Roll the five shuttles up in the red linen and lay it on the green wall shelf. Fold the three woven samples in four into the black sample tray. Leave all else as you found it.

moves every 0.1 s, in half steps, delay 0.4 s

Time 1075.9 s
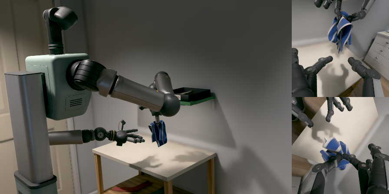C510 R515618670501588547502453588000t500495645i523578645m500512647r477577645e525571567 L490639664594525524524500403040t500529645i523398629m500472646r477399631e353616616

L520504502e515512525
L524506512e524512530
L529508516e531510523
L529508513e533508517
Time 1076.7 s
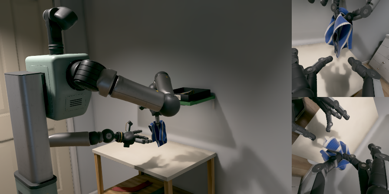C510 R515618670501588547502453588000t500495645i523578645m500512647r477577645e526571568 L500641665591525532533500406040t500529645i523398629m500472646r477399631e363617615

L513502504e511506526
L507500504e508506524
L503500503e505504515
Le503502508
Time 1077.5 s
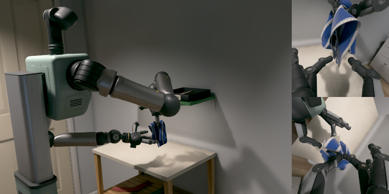C510 R515618670501588547502453588000t500495645i523578645m500512647r477577645e525571567 L508643667591525532533500406040t500529645i523398629m500472646r477399631e368619622

L494500500
hold
L497498500
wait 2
L496500499t500499500m500501500r500498498
Lt500496500m500504500
Lt500495500
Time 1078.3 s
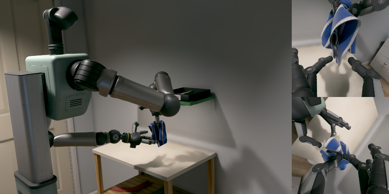C510 R515618670501588547502453588000t500495645i523578645m500512647r477577645e526571567 L507643667591525532533500406040t500529645i523398629m500472646r477399631e368619622

Lt500495500m500504500
Lt500495500m500504500
Lt500495500m500504500
Lt500495500m500504500
Lt500496500m500504500
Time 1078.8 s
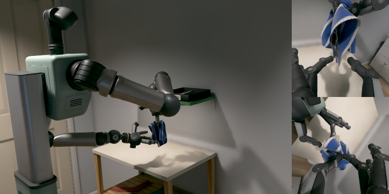C510 R515618670501588547502453588000t500495645i523578645m500512647r477577645e526571567 L507643667591525532533500406033t500526645i523398629m500476646r477400631e368619622

Lt500496500m500504500
Lt500496500m500504500
Lt500496500m500504500
Lt500496500m500504500
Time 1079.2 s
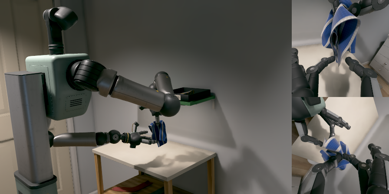C510 R515618670501588547502453588000t500495645i523578645m500512647r477577645e526571567 L507643667591525532533500406023t500521645i523398629m500480646r477400631e368619622

Lt500496500m500504500
Lt500496500m500504500
Lt500496500m500504500
Lt500496500m500505500
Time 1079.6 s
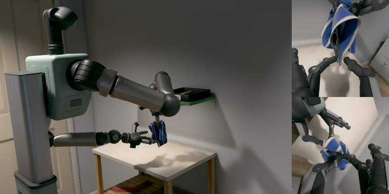C510 R515618670501588547502453588000t500495645i523578645m500512647r477577645e526571567 L507643667591525532533500406014t500516645i523398629m500485646r477400631e368619622

Lt500496500m500505500
Lt500496500m500505500
Lt500496500m500505500
Lt500495500m500505500
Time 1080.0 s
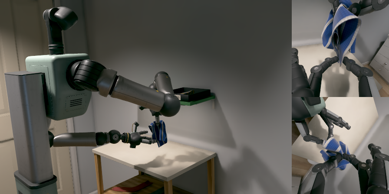C510 R515618670501588547502453588000t500495645i523578645m500512647r477577645e526571567 L507643667591525532533500406006t500512645i523398629m500489646r477400631e368619622

Lt500494500m500506500
Lt500493499m500507499
Lt500492497i500500501m500512495r500498498
Lt500483492i500503503m500525487r500501501
Lt500476487i500506505m500535478r500504503
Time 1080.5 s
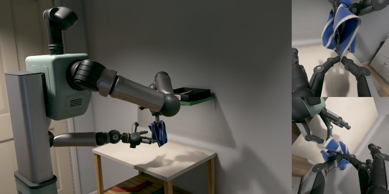C510 R515618670501588547502453588000t500495645i523578645m500512647r477577645e526571567 L507643667591525532533500406000t500509646i523398629m500492648r477400631e368619622

Lt500476486i500506505m500536476r500506505
Li500506505r500507505
L496500499i500506505r500507505
Li500507505r500506504
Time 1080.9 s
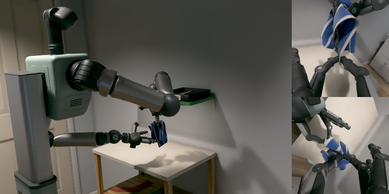C510 R515618670501588547502453588000t500495645i523578645m500512647r477577645e526571567 L507643667591526532533500406000t500508646i523400632m500492649r477402633e368619622

Li500507505m500534478r500506504
Lr500505503
Li500505503r500504502
Li500502501r500503502
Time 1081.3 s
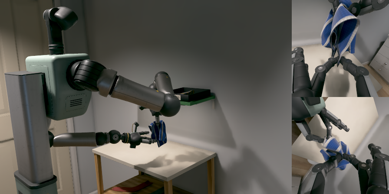C510 R515618670501588547502453588000t500495645i523578645m500512647r477577645e526571567 L507643667591526532533500406000t500506645i523407638m500495648r477410639e368619621

Li500502501r500503502
Li500502501
Li500503501r500501500
Li500503501r500499499
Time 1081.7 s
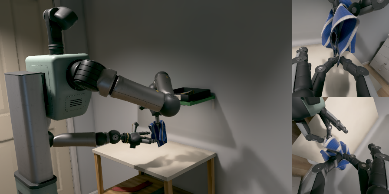C510 R515618670501588547502453588000t500495645i523578645m500512647r477577645e526571567 L507643667591525532533500406000t500506645i523414642m500494648r477415642e368619622

Li500503501r500500499
Li500504502r500502501
Li500505502r500504502
Lr500504502
hold
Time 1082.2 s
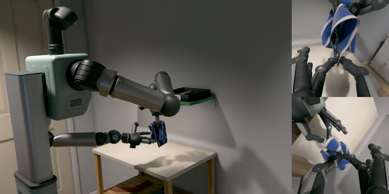C510 R515618670501588547502453588000t500495645i523578645m500512647r477577645e526571567 L507643667591525532533500406000t500506645i523417643m500494648r477417643e368619622

hold
L496496499r500502500
L493494496
L490492493r500501500
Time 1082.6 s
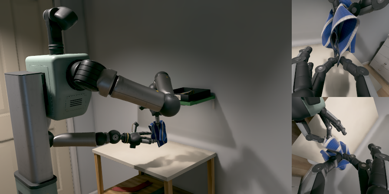C510 R515618670501588547502453588000t500495645i523578645m500512647r477577645e526571567 L507643667591525532533500406000t500506645i523422645m500494648r477421645e368619622

L487492491
L486490492
L486490492
L488492492
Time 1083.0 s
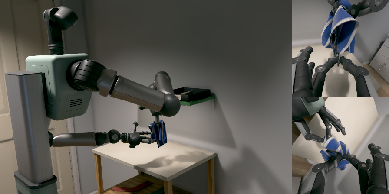C510 R515618670501588547502453588000t500495645i523578645m500512647r477577645e526571567 L506642666591525532533500406000t500506645i523423645m500494648r477423645e367618621

L490494493
L491496495
L493496496
hold
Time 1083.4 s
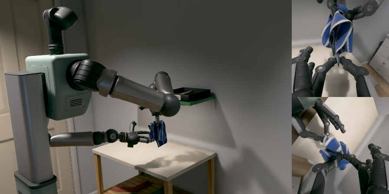C510 R514618670501588547502453588000t500495645i523578645m500512647r477577645e526571567 L503640664591525532533500406000t500506645i523423645m500494648r477423645e364618619

hold
hold
Rt500516491i500503499m500472485r500503499
Rt500499497i500512494m500490494r500513493
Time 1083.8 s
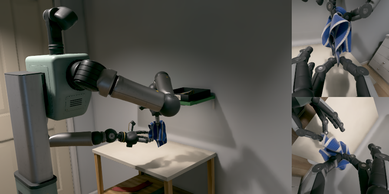C510 R515618670501588547502453588000t500495645i523578645m500512647r477577645e526571567 L502640663591526532533500406000t500506645i523423645m500494648r477423645e363618618

Rt500481500i500519489m500510499r500516491
Rt500477501i500518488m500516500r500518489
Rt500477501i500514489m500519501r500515489
Rt500487500m500511501
Rm500504500
Rr500504496
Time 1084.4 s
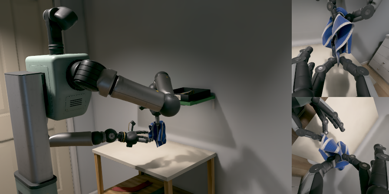C510 R515618670501588547502453588017t500483645i523595636m500518646r477593637e525571567 L503640663591525532533500406000t500506645i523423645m500494648r477423645e363618618

Rr500504496
hold
hold
hold
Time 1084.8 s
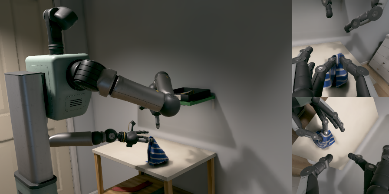C510 R515618670501588547502453588040t500470645i523603629m500528647r477599632e526571568 L503640664591525532533500406000t500506645i523423645m500494648r477423645e363618618

hold
hold
R497492497e506490500
R497480492e514472494
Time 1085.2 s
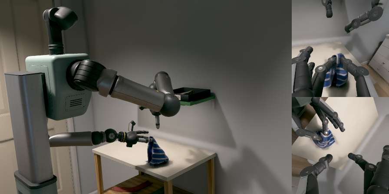C510 R515618670501588547502453588040t500470645i523603629m500528647r477599632e526571568 L503640664591525532533500406000t500506645i523423645m500494648r477423645e363618618

R497468486e518460492 L497498500
R496462480e519456488
R498470476500506500500e518460481
R502484474500516500500e515470475
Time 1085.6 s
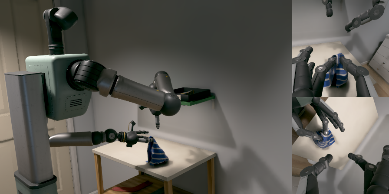C510 R514616669501588547502453588040t500470645i523603629m500528647r477599632e527568567 L503640664591525532533500406000t500506645i523423645m500494648r477423645e363618618

R505498472500522500500e512474476
R507506469501524499500e510476471
R512508467501524499500e510476468
R514510464501524499500e507484469
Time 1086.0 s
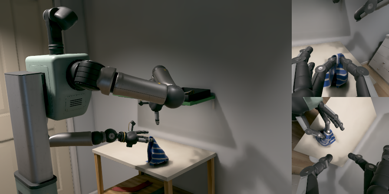C510 R515610664504588547507453588040t500470645i523603629m500528647r477599632e531560563 L502640664591525532533500406000t500506645i523423645m500494648r477423645e363618618

R508506474503518500500 Le497506524
R502502489500510500500 Le489510558
Le489512580
Le492508585
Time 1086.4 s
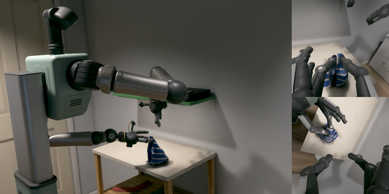C510 R518612657513587547523452585040t500470645i523603629m500528647r477599632e533555556 L503640664591525532533500406000t500506645i523423645m500494648r477423645e363618618

Le496504586
R496498499 Le503500585
Le507496583
Le513492580
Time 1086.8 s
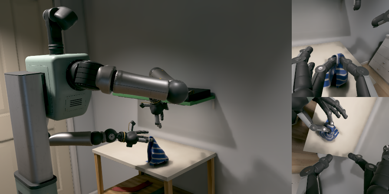C510 R519613656515588546526452583040t500470645i523603629m500528647r477599632e533555555 L503640664591525532533500406000t500506645i523423645m500494648r477423645e360620634

Le517490579
Le523486576
Le527482574
Le529478571
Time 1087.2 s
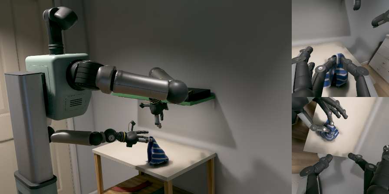C510 R518613656515588546526452583040t500470645i523603629m500528647r477599632e533555555 L503640664591525532533500406000t500506645i523423645m500494648r477423645e361619652

Le534476567
R502502489500506500500 L496496502499498504500e524482547
R510510474503518500500 L493492504497498506500e511492521
R514514467503524500500 L495486506496496510500e504496507
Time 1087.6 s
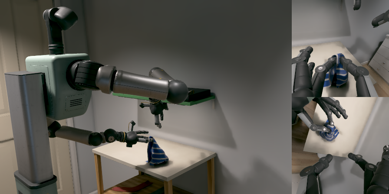C510 R518613656515588546526452584040t500470645i523603629m500528647r477599632e533555555 L503640664591525532533500406000t500506645i523423645m500494648r477423645e366615668

R512512467501526499500 L495480509495494514500e506498505
R510512471501526499500 L493478510493494516500e507498507
R509514476501526499500 L492478514492492517500e510498507
R508514477504524501500 L491476516491492519500
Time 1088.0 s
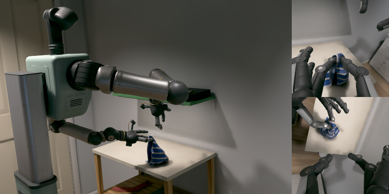C510 R521615651520587545535451580040t500470645i523603629m500528647r477599632e533556552 L502639665589530533535500406000t500506645i523423645m500494648r477423645e369613674

R505514480509524503500 L492476514492492520500
R503514479510524504500 L492474512492492520500
R503514479512522505500 L492474512491492519500
R505516480512522505500 L492478512496496519500
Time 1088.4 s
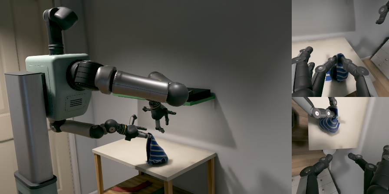C510 R523618645528586542550450570040t500470645i523603629m500528647r477599632e532557549 L500634668583544536540499408000t500506645i523423645m500494648r477423645e371612676

R505516480509522505500 L492478512503500517500
R505516483510522507500 L492478514508504515500
R504518484512522505500 L491478513510508515500
R502518483512522505500 L491478513513510515500
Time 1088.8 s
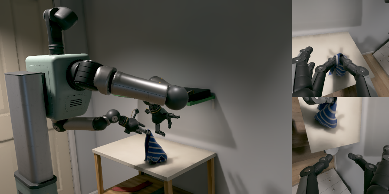C510 R525622641533584543564447556040t500470645i523603629m500528647r477599632e531559543 L499630671574557537544501410000t500506645i523423645m500494648r477423645e376611676

R502516486512522505500 L491478513513512515500e504482531
R502516486510524504500 L491478513512512514500
R499516486510522504500 L489478515513510512500
R497516489512522505500 L491478513515510514500
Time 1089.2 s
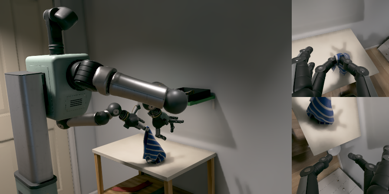C510 R527626637536582544574446540040t500470645i523603629m500528647r477599632e529562537 L497625674568562538539513409000t500506645i523423645m500494648r477423645e380608682

R497514489512522505500 L492478512513512515500
R497512492512522505500 L492478509512512514500
R494512492512522505500 L492480509512510514500
R493512493513520507500 L493478510513510515500
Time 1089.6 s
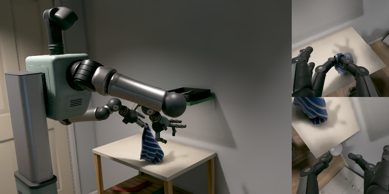C510 R528630634541580543582447522040t500470645i523603629m500528647r477599632e527564533 L496621677565566539529526408000t500506645i523423645m500494648r477423645e381604688

R491510495516518507500 L493480510513512515500
R490510493519514509500e490494464 L495478509513512512500
R490510493520512511500e490488458 L495480506512510514500
R490508493522512509500 L495478509513510515500
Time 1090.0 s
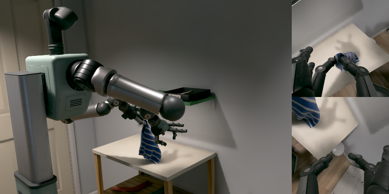C510 R527633632544579543586450503040t500470645i523603629m500528647r477599632e526567530 L495617679560569540517537409000t500506645i523423645m500494648r477423645e382603689

R490508493522512509500 L496480507515512514500
R491508495522512509500 L497480506515512511500
R491508495522512509500 L496478507513512509500
R490506496522512509500 L495480506513514509500
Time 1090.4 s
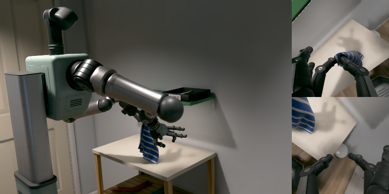C510 R526636631544575550589457486040t500470645i523603629m500528647r477599632e523565521 L494612682556571542505547412000t500506645i523423645m500494648r477423645e385602690

R488506495520512508500 L495480506514514508500
R488506495522514509500 L497480506516514509500
R488506495522514509500 L497480506516514509500
R488506495522512509500 L497480506516514509500
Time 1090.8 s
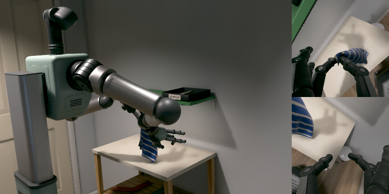C510 R524638630543570557590467472040t500470645i523603629m500528647r477599632e520566515 L494608683555571544492556418000t500506645i523423645m500494648r477423645e387600691

R487506493522512509500 L496480507513514509500
R487506493520514511500 L496480507513514509500
R486504495519514509500 L496480504516514509500
R486504495520506505500 L497480506516512509500
